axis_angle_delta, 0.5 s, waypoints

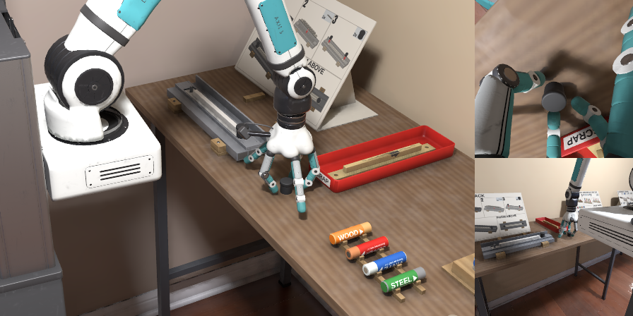R 488 16 881, 0 0 -100, 99 10 0, 46, tips 0 -31 147, 109 -35 132, 19 26 147, -18 25 146, -113 -37 129. Camera -212 -1262 1812, 35 78 -51, 92 -40 2

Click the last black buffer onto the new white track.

position: -0.1 0.1 0.0; rotation: 0.21 -0.15 0.97 0.2; gripper: 2.5; thumb: 0.0 1.3 0.0; index: 0.3 -0.1 -0.3; middle: -0.8 -1.0 0.0; ring: 0.7 -0.9 0.1; little: 0.0 0.0 0.0
